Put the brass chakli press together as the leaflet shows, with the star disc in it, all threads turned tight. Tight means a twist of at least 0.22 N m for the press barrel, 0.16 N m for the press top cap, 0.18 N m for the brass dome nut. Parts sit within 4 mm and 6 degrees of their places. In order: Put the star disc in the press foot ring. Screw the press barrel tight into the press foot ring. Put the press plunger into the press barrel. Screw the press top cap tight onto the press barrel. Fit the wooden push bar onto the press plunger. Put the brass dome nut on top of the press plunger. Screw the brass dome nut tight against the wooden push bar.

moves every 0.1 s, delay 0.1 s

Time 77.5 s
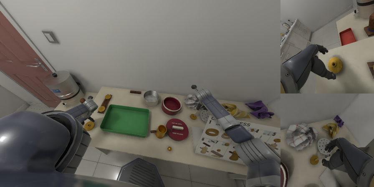C549 R617656347500600500597500523034t515523624i523572625m506573625r490541566l479539559e604599263 L396671327500600500598500520088t515505625i524402626m506401625r490460566l479461559e387592269 E520549

R500503499t502521495i499490498m499491497r500500497l500500498
Rt500503500i500498500m500497500r500500499l500501500
Rt499492502i501504501m500502502r500500501l500500501
Rt499486503i501506501m500505502
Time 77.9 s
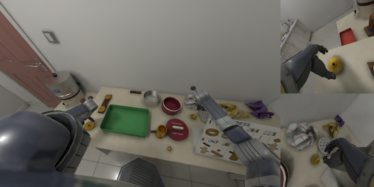C549 R617658347500600500597500523021t516532623i523567625m506568624r490540565l479539559e603600263 L396671327500600500598500520088t515505625i524402626m506401625r490460566l479461559e387592269 E520549

hold
Rt500498500
R501499499
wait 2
R500499498
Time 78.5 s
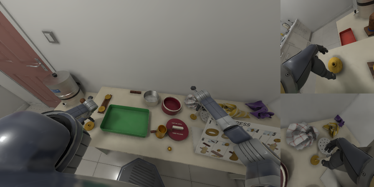C549 R617658347500600500597500523035t515522624i524572625m506572625r490540566l479539560e603600263 L396671327500600500598500520088t515505625i524402626m506401625r490460566l479461559e387592269 E520549

hold
Rt500505500i500495500m500495500
hold
Rt500505500i500495500m500495500
Rt500504500i500495500m500495500
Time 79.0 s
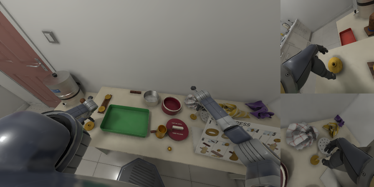C549 R617657347500600500597500523027t515526624i524568625m506568626r490540566l479539560e604600263 L396671327500600500598500520088t515505625i524402626m506401625r490460566l479461559e387592269 E520549

Rt500504500i500495500m500495500
Rt500504500i500495500m500495500
Rt500504500i500495500m500494500
Rt500504500i500495500m500494500
